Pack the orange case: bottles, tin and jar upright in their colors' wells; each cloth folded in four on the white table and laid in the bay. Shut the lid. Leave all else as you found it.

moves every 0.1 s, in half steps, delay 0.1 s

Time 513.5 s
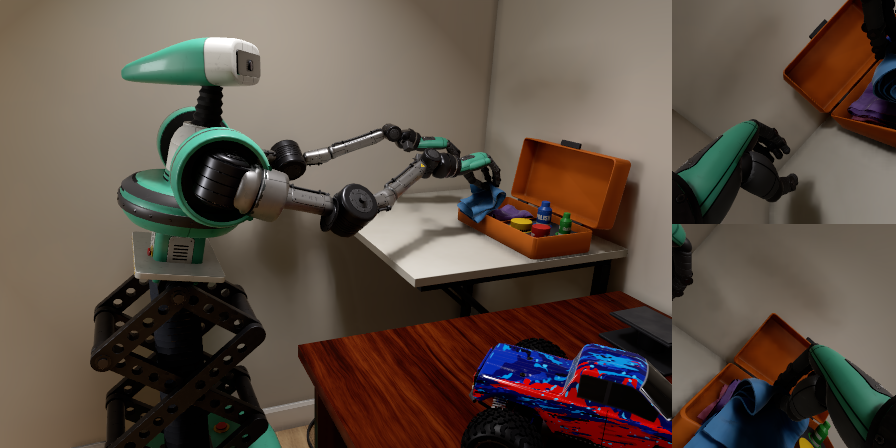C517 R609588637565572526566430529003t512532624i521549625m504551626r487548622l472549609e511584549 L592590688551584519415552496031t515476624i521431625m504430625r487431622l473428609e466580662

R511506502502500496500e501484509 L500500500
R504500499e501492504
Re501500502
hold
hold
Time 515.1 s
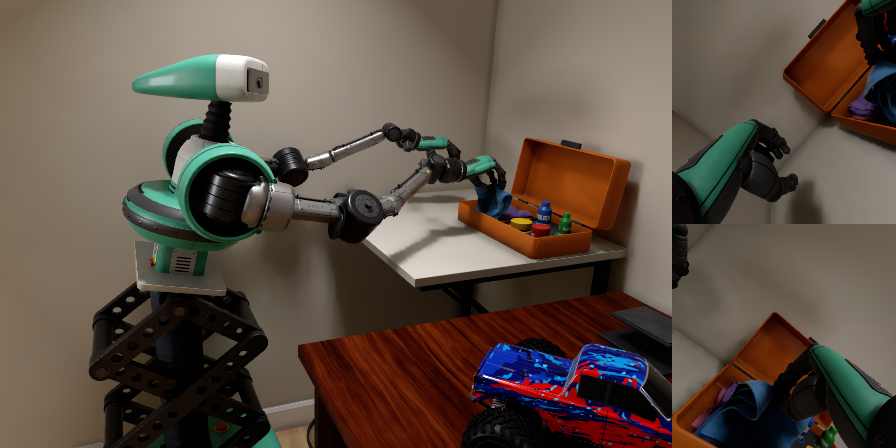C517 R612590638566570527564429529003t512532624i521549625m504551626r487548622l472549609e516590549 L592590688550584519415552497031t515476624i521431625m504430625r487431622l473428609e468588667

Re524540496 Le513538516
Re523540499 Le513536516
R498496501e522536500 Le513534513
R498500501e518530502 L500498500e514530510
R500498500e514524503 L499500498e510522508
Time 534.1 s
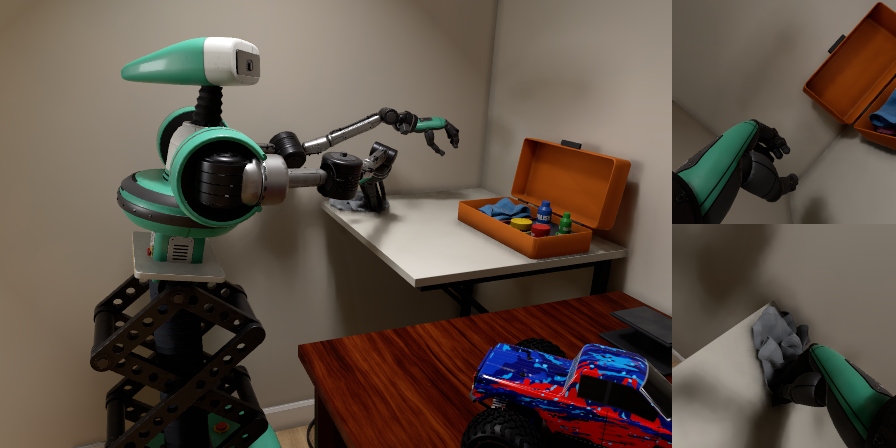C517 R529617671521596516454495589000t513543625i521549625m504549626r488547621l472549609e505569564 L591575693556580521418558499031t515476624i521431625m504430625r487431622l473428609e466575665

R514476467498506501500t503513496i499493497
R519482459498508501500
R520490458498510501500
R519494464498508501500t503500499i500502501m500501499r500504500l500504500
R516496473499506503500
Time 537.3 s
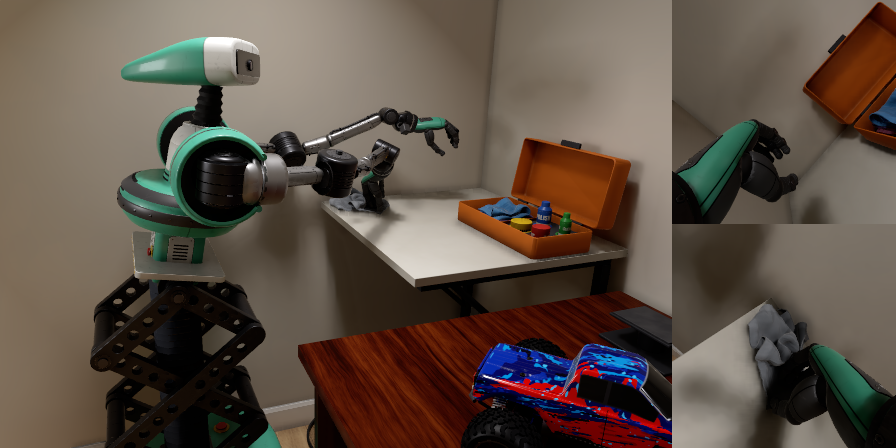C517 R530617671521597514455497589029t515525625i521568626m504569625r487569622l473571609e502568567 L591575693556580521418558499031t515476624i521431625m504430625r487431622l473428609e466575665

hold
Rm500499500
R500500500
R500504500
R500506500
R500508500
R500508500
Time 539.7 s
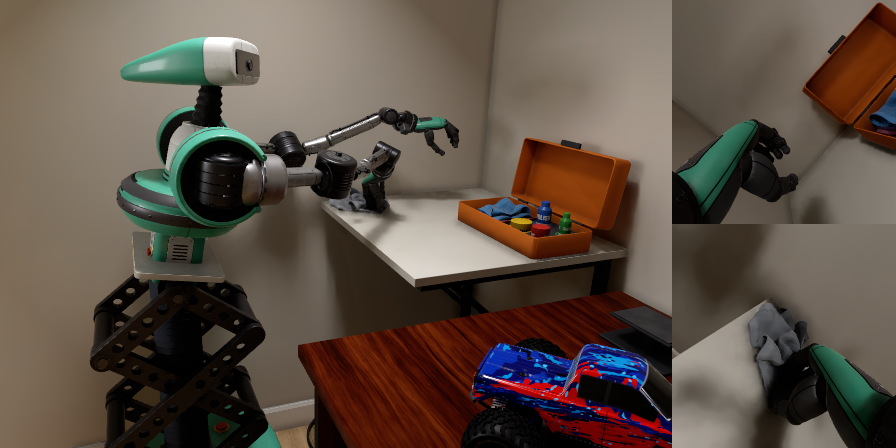C517 R531617672520597515455495589027t515525624i521568625m504568625r487568622l473571609e502569568 L590574692556580521418558499031t515476624i521431625m504430625r487431622l473428609e466575665

Rm500495500l500495500
Rt501505500i500494500m500495500r500494500l500495500
R501508497497500499500t501505500i500494500m500495500r500494500l500494500
Ri500493500m500495500r500494500l500494500
R502510496t500505500i500492499m500495500r500494500l500494500
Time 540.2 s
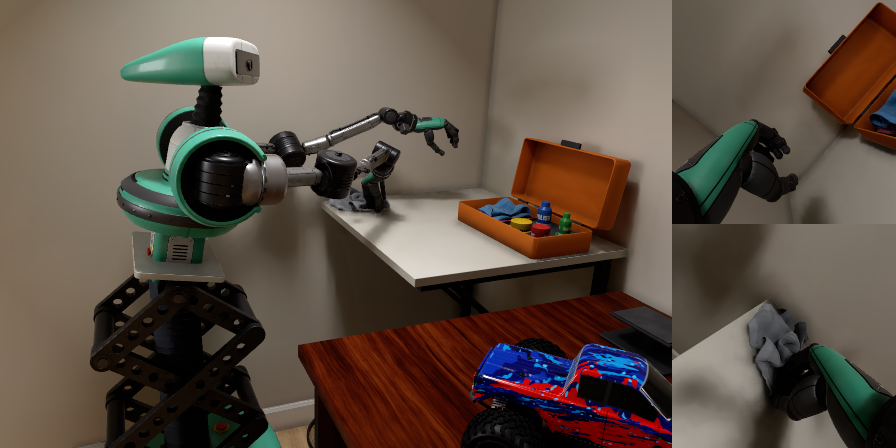C517 R530617672520597515455495589014t515533624i521563626m504559625r487559622l472561610e502569568 L590574693556580521418558499031t515476624i521431625m504430625r487431622l473428609e466575665

Rt500505500i500491499m500495500r500494500l500494500
Rt500505500i500492499m500495500r500494500l500494500
Rt500505500i500493500m500495500r500494500l500494500
Rt500505500i500493499m500495500r500494500l500494500
Rt500505500i500492499m500494500l500495500
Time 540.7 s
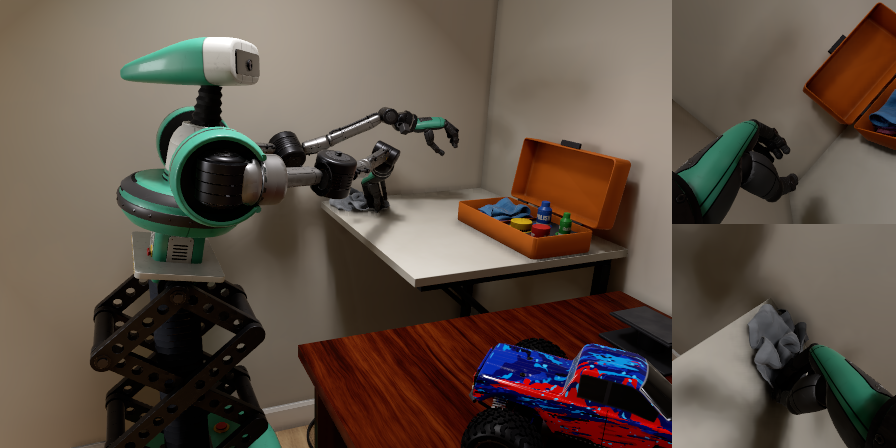C517 R530617672520597515455495589000t515539625i521556627m504552626r487550622l472552610e502569568 L590574692556580521418558499031t515476624i521431625m504430625r487431622l473428609e466575665

R505510497t500506500i500491498m500495500
Rt500506500i500496499
R502508496t500506499i500494498
Rt501509497i500492497m500497498
Rt501514495i499489496m500496498
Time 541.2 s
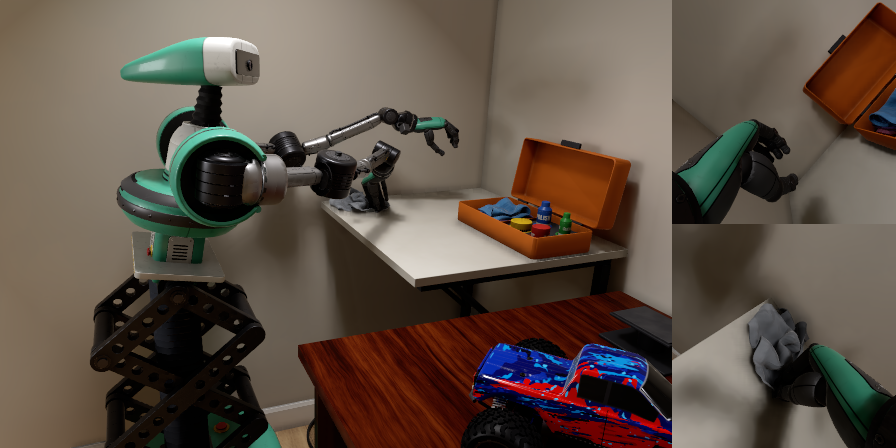C517 R530617672520597515455496589000t514541626i521552626m504548626r487547622l472549610e502569568 L590574692556580521418558499031t515476624i521431625m504430625r487431622l473428609e466575665

R502508499t502515495
hold
R502506499
hold
R502504499
R502496499
R502486496
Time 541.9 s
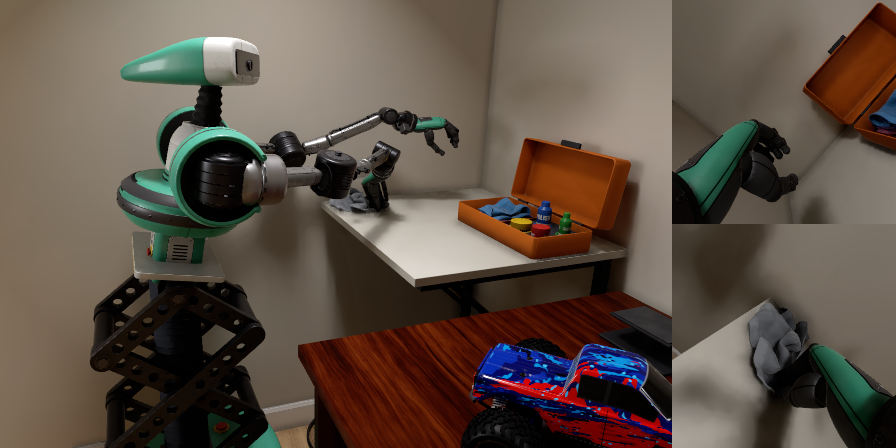C517 R530618672520597514455496589000t512542625i521547625m504548626r487547622l472549610e502569568 L590574692556580521418558499031t515476624i521431625m504430625r487431622l473428609e466575665

R503474491e516482485
R506470484
R513474472500504500500
R517484460501508502500
R519492456501510502500t503503499i500501500m500501499r500502500l500501500
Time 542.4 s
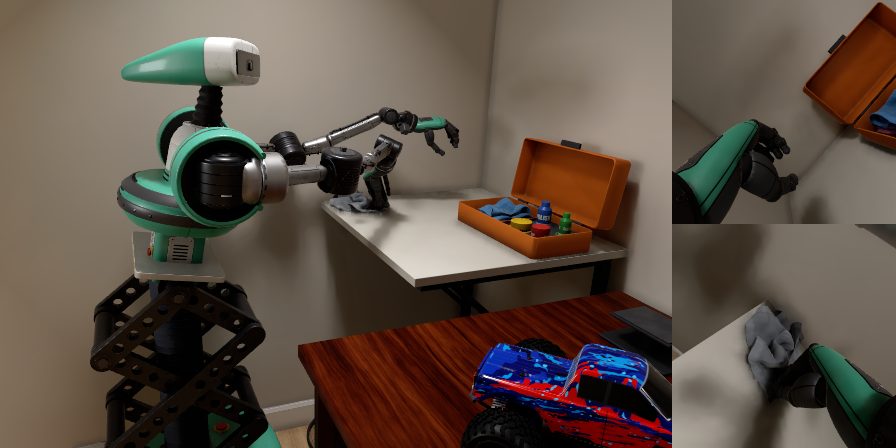C517 R533612667521597514457497590000t512542625i521547624m504548626r487547622l472549610e509566560 L591574693556580521418558499031t515476624i521431625m504430625r487431622l473428609e466575665

R518496457501508502500t503501499i500503501m500502499r500504500l500504500
R512496468
R508498480500502500500
R505500492t502504499i500501500
R501500497t503505499
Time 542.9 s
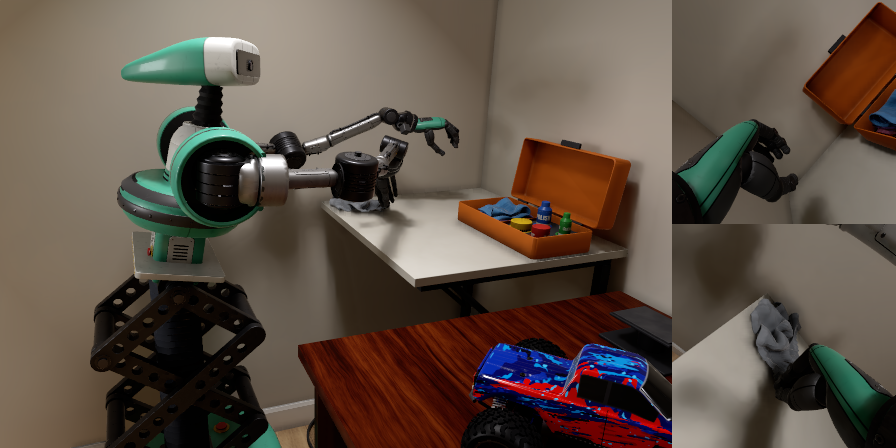C517 R537611659521597513461496592000t513541625i521549625m504550625r487551622l472553610e514566551 L591574692556580521418558499031t515476624i521431625m504430625r487431622l473428609e466575665

Rt502504499i501501500
Ri501502501
Rt502503499i501503501
Rt502502499
Rt502502499i500501500
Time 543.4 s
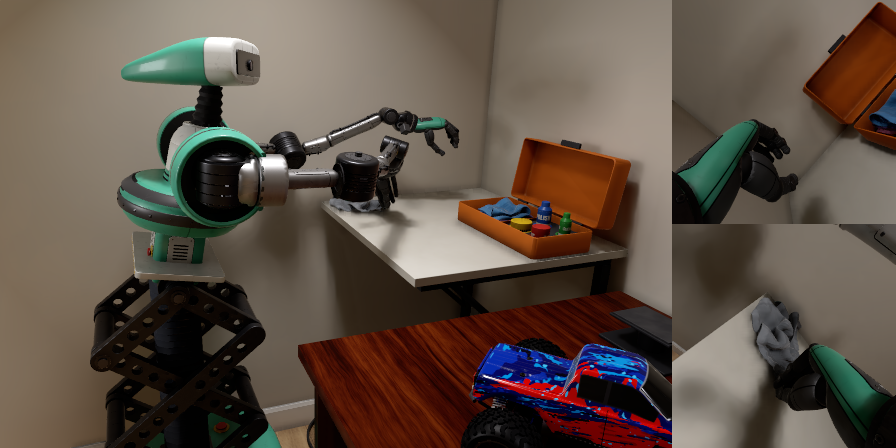C517 R537611659521597513461496592000t513541624i522549625m503551626r487551622l472553610e514566551 L591575693556580521418558499031t515476624i521431625m504430625r487431622l473428609e466575665

R498500504
R496500512500502500500
R494500523
R490500535
R489508541
R489520538
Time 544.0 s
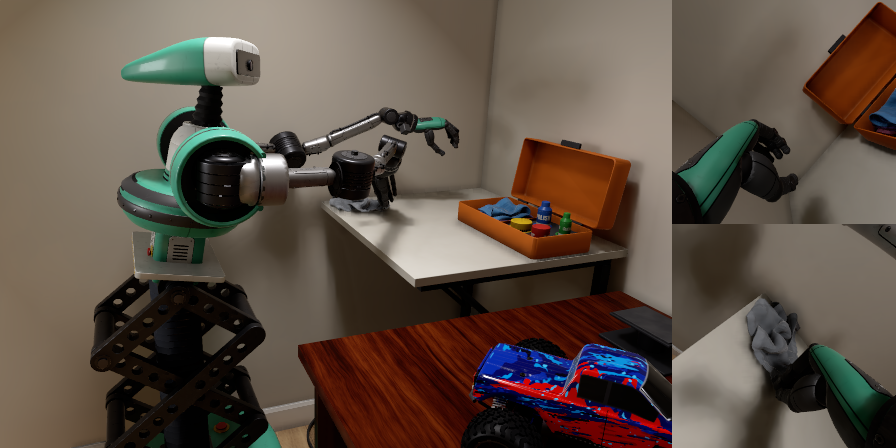C517 R535611665520597513462496592000t513541624i521548625m504550625r487551622l472553610e509567559 L591575692556580521418558499031t515476624i521431625m504430625r487431622l473428609e466575665

R491528527
R497524514t501503499
R501516504
hold
Rt502509498i500497499m501494499r500496500l500497500
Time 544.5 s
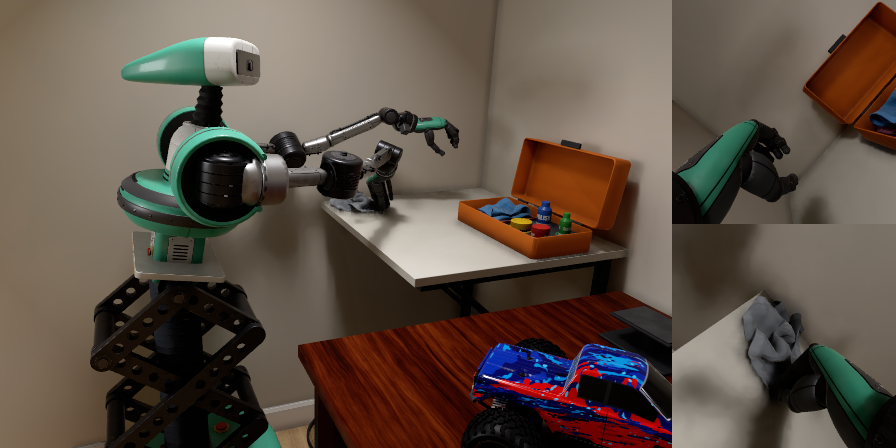C517 R534617670521597513462496593000t512541624i521548625m504550625r487551622l472553610e505569564 L591575693556580521418558499031t515476624i521431625m504430625r487431622l473428609e466575665

Rt503514497i500495498l501496500
hold
Ri499495498m500495498
R500502500
Rt503513496i498495498
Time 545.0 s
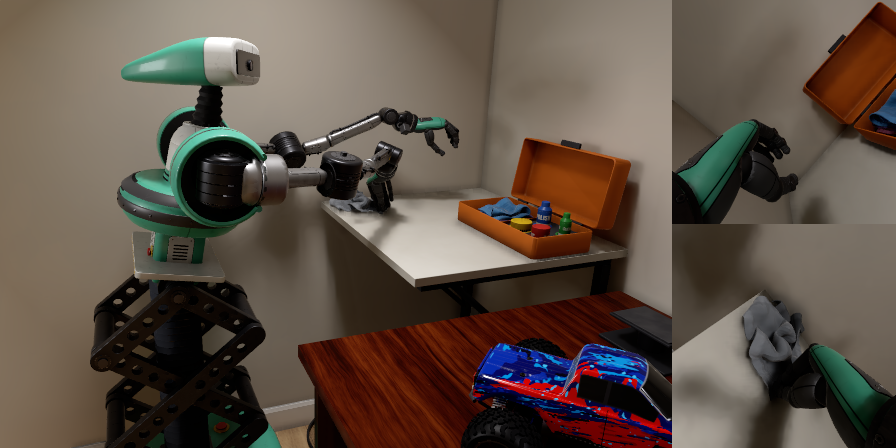C517 R534617670521597513462496593000t513542625i522547624m504549627r487547622l473549610e505569564 L591575693556580521418558499031t515476624i521431625m504430625r487431622l473428609e466575665

R500504500
R500504500
R500504500
R500506500
R502506496
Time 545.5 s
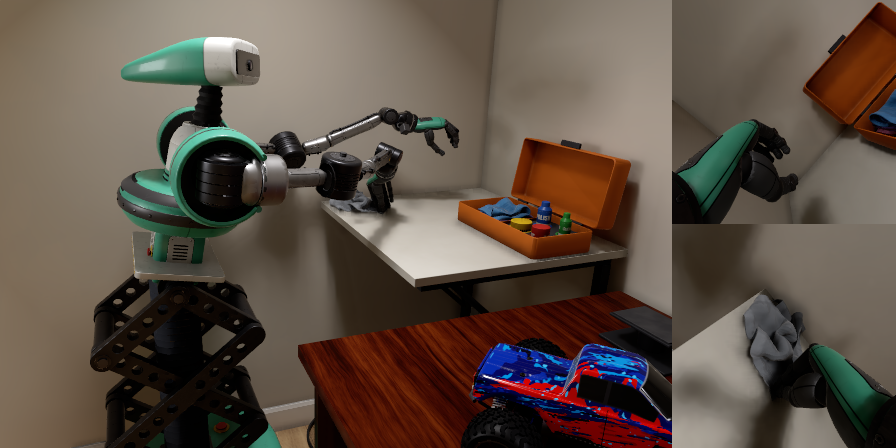C517 R534618670521597513462495593000t512542625i521547624m503549627r487547622l473549610e505569564 L591574692556580521418558499031t515476624i521431625m504430625r487431622l473428609e466575665

R505504492
R508504487
R510506482
R512506475
R515506471
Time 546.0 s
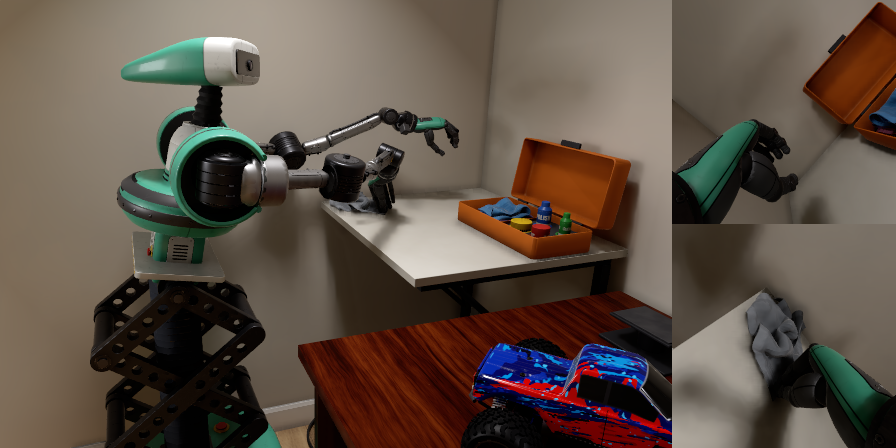C517 R535618666521597514462495592000t512543625i521547624m503549627r487547622l473549610e508570560 L590575693556580521418558499031t515476624i521431625m504430625r487431622l473428609e466575665

R516506470
R515506469
R515506469
R515506469
R515506469
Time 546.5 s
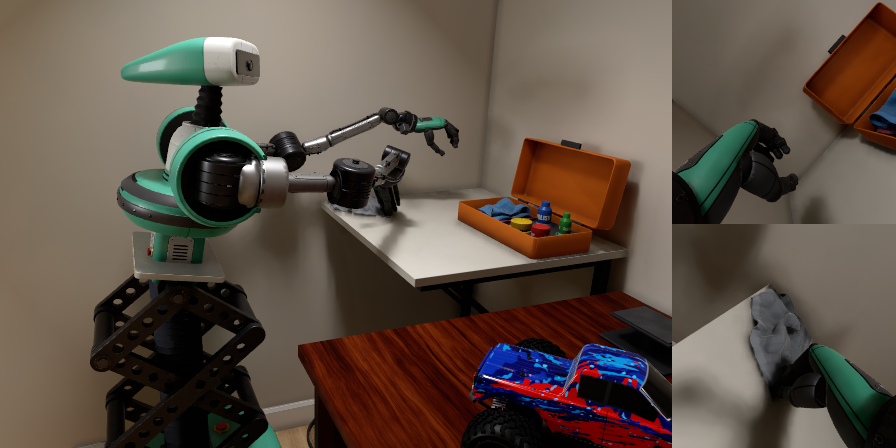C517 R539618659521597514462495592000t512543625i521547624m503549627r487547622l473549610e513571552 L590575692556580521418558499031t515476624i521431625m504430625r487431622l473428609e466575665

R515506469
R515508469
R517508467
R517508467
R515508469
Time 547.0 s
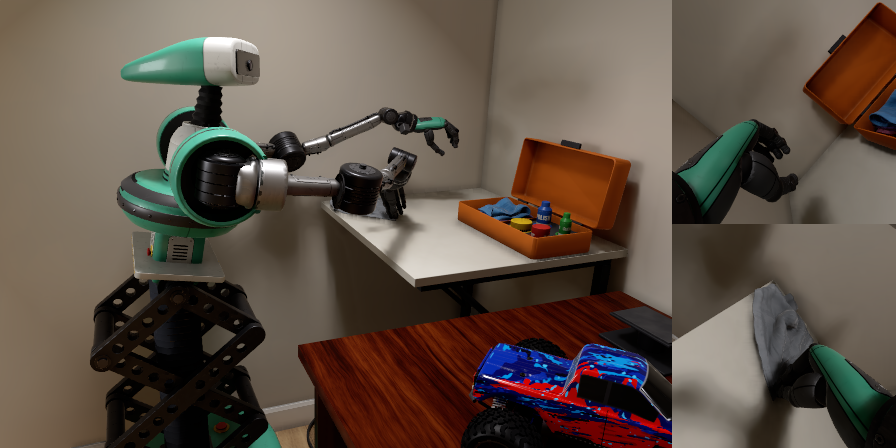C517 R543618652521597514462495592000t512543625i521547624m503549627r487547622l473549610e516572546 L590574692556580521418558499031t515476624i521431625m504430625r487431622l473428609e466575665

R515508469
R515508469
R517508467
R517508467
R513508472
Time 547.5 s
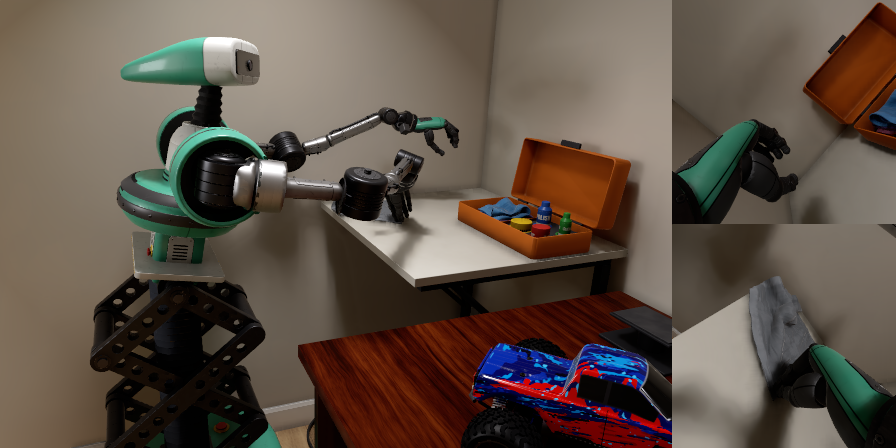C517 R546618645521597514462495592000t512543625i521547624m503549627r487547622l473549610e518573539 L590574693556580521418558499031t515476624i521431625m504430625r487431622l473428609e466575665

R509508477
R508508483
R507508488
hold
hold
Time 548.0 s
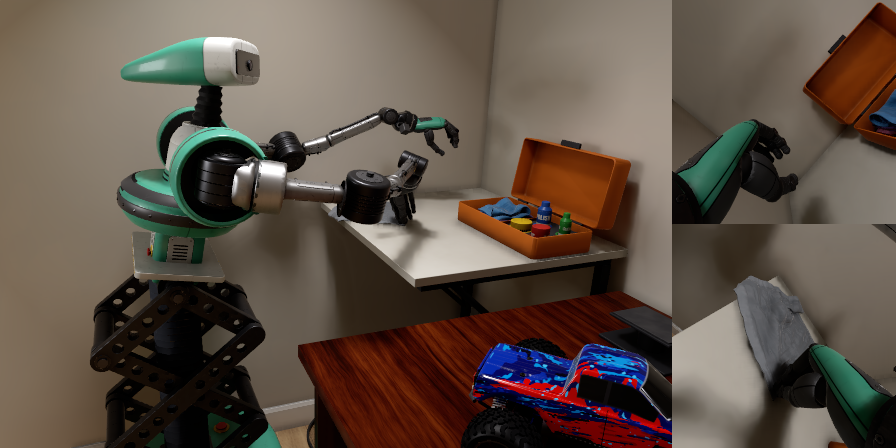C517 R548618641521597514462495592000t512543625i521547624m503549627r487547622l473549610e519574535 L590574692556580521418558499031t515476624i521431625m504430625r487431622l473428609e466575665

hold
R502506496i500496498m501496497l499500500
R501504497t503497501i501510503m500509501r499512503l495512502
R501500497t502468503i503536505m499535503r497532505l494533502
R499496498t502454500i500554501m500551500r498551500l499547495
R497494499t502452497i499552498m501539498r501543497l503535494
R495492503497498499500t501471495i497537492r503526495l504518494
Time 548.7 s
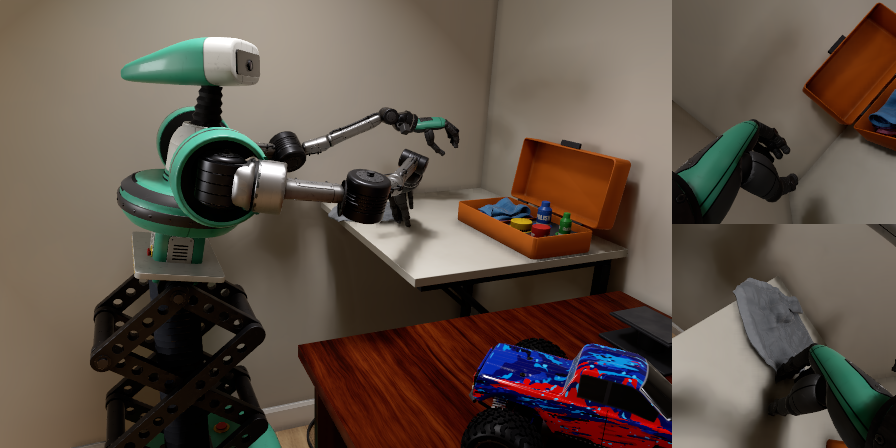C517 R548617640521597513462495593076t514503626i522593628m503595628r485594625l469592609e519573535 L591574692556580521418558499031t515476624i521431625m504430625r487431622l473428609e466575665

R496488505499496498500t501487497i498517494m501509497r503511497l503511495
R496490505500496500500i500504499l501508496
R494494506500496500500i501499501l501505497
R491494508500496500500
R490496511500494500500
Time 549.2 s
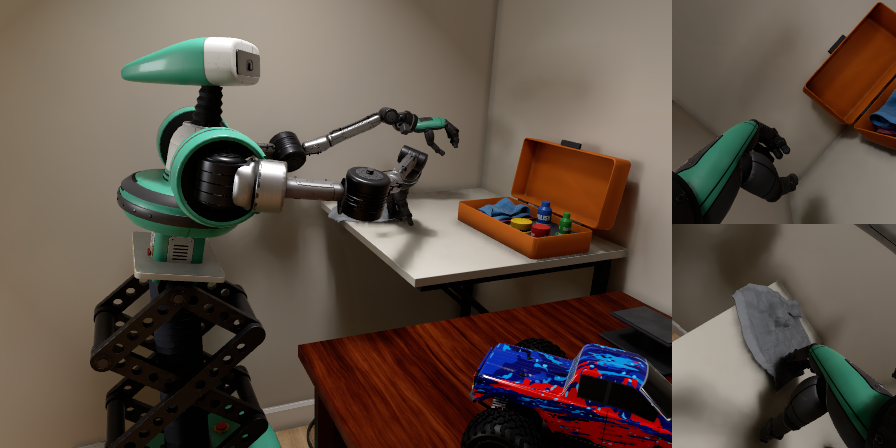C517 R547615642521597513459496591096t515489623i521605625m504604625r488605622l472603603e519572536 L591574692556580521418558499031t515476624i521431625m504430625r487431622l473428609e466575665

R492498513500494500500
R492498513500494500500
R492498513499494498500l500499501
R492498513499496498500
R490500511500496500500l500500501
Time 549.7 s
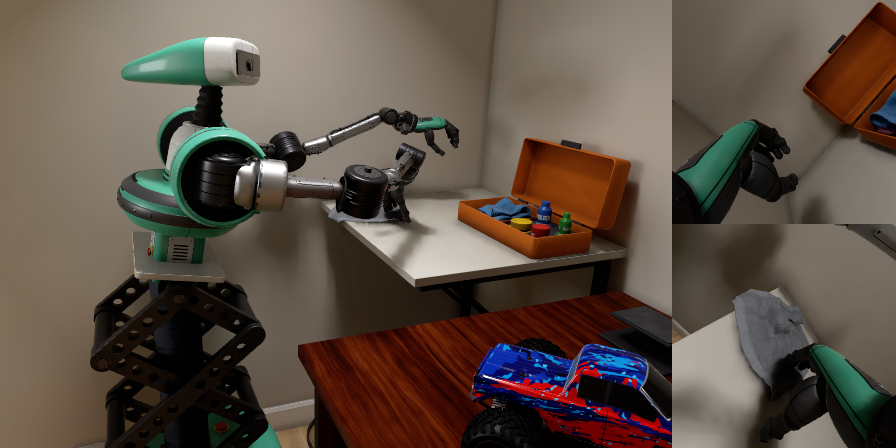C517 R544614646521597514454497589096t515489623i521603625m504604625r488605622l472603603e518572541 L591575693556580521418558499031t515476624i521431625m504430625r487431622l473428609e466575665

R492500510500494500500
R494500509500494500500
R494500509500494500500
R492500510500494500500
R494500509500496500500
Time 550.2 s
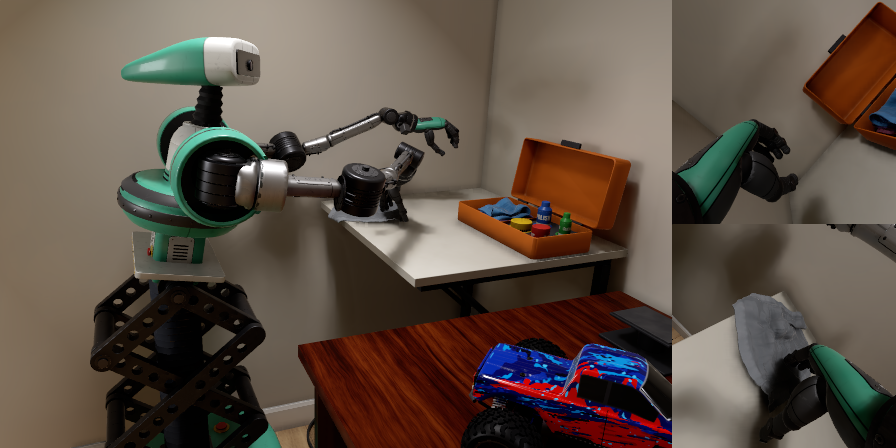C517 R543614648520597515450497586096t515489623i521603625m504604625r488605622l472602604e517572544 L591575693556580521418558499031t515476624i521431625m504430625r487431622l473428609e466575665

R493502507500494500500
R493502507500494500500
R494502509500494500500
R495502508
R494504506500496500500
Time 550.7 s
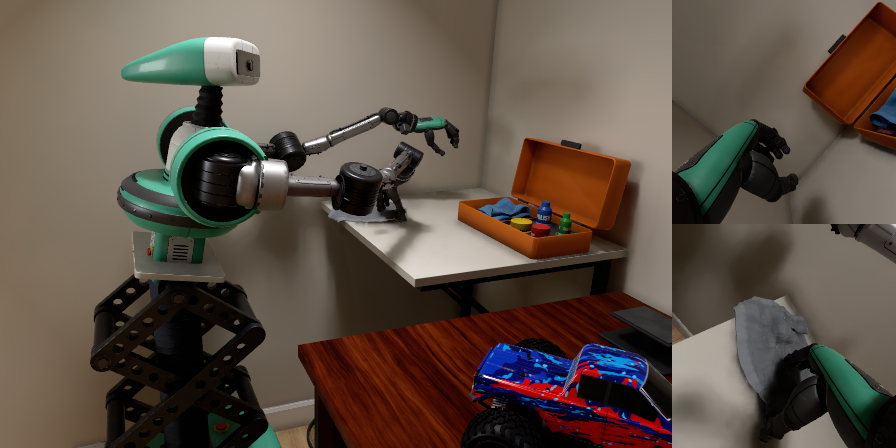C517 R541615651519597516445497584096t515489623i521603625m504604625r488605622l472602604e515572548 L591575693556580521418558499031t515476624i521431625m504430625r487431622l473428609e466575665

R493506504
R493510504
R496510505
R498508504
R498506501
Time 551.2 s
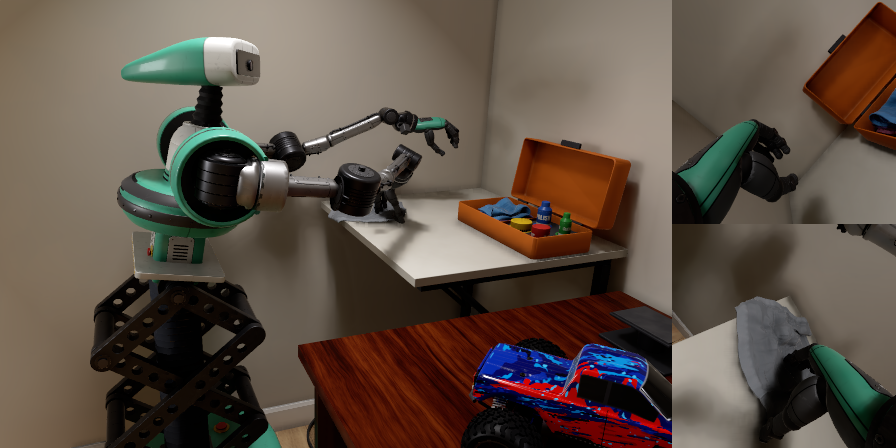C517 R540617652519597516444497583096t515489623i521603625m504604625r488605622l472602604e514573549 L591575693556580521418558499031t515476624i521431625m504430625r487431622l473428609e466575665

R498504501
R500502500
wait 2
R500502500i501502499
R500504500i501503499
R500506500
R500506500
